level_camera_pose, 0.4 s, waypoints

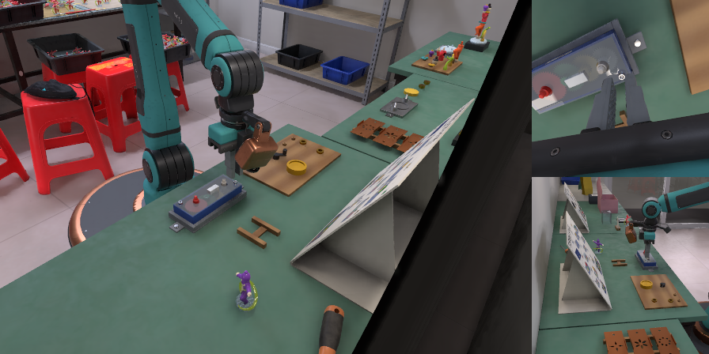R -39 495 733, 0 100 -1, 75 1 66, 12. Camera 570, 4 57 82, 100 -6 0
R490624433500600499575501566012

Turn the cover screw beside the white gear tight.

R491629433500600500573500568012
